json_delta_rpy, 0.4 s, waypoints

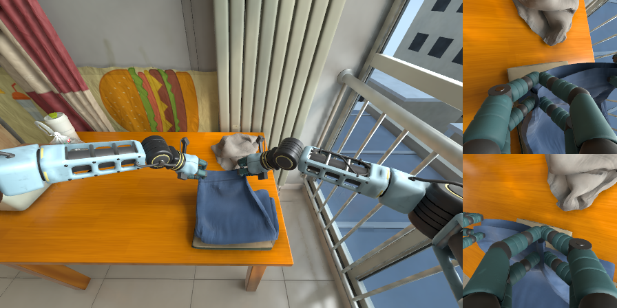R 578 -42 171, 44 50 -75, 31 -86 -40, 0, tips 19 -4 131, 19 6 133, -19 10 129, -19 -7 129. L 569 110 164, 41 -39 -82, -18 -92 35, 0, tips 19 4 132, 19 -6 133, -19 -12 131, -19 4 130. Base. Head 0 42. Camera 138 0 646, 74 0 -67, 0 -100 0

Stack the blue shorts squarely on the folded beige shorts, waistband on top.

{"right": {"position": {"x": 25.2, "y": -3.6, "z": -47.3}, "rotation": {"roll": 3.7, "pitch": 2.1, "yaw": -9.4}, "thumb": {"thumb_x": 0.0, "thumb_y": 22.8, "thumb_z": -15.0}, "index": {"index_x": 0.0, "index_y": -36.8, "index_z": -26.9}, "middle": {"middle_x": 0.0, "middle_y": -28.2, "middle_z": -18.1}, "ring": {"ring_x": 0.0, "ring_y": 25.9, "ring_z": -16.9}}, "left": {"position": {"x": 25.0, "y": 2.0, "z": -43.8}, "rotation": {"roll": -3.9, "pitch": 0.1, "yaw": 5.6}, "thumb": {"thumb_x": 0.0, "thumb_y": -23.8, "thumb_z": -15.0}, "index": {"index_x": 0.0, "index_y": 37.6, "index_z": -27.8}, "middle": {"middle_x": 0.0, "middle_y": 34.3, "middle_z": -21.6}, "ring": {"ring_x": 0.0, "ring_y": -31.1, "ring_z": -22.1}}, "base": {"forward": 0.1, "left": 0.2, "turn_left": 0.0}}
